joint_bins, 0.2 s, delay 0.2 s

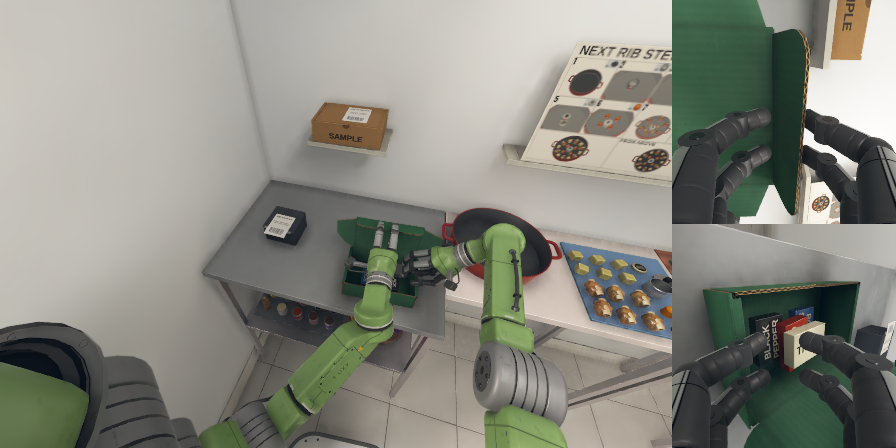R joints 11 3 68 22 83 -121 -53, 570 -124 97, 4 67 -75, 3 74 67, 26, tips 19 -21 147, 18 21 147, -18 21 147, -18 -21 147. L joints -38 -8 21 92 -59 -43 -104, 611 -37 216, 100 -6 2, -2 0 100, 23, tips 18 20 146, 18 -19 147, -18 -19 147, -18 20 147. Torso joints 781. Base. Camera 110 14 748, 68 12 -72, 18 -98 0

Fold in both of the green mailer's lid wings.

128 128 128 128 128 128 128 54 128 128 128 128 128 128 128 128 128 128 128 128 125 124 129 132 128 125 129 48 128 128 128 128 128 128 128 128 128 128 128 128 128 128 128 128
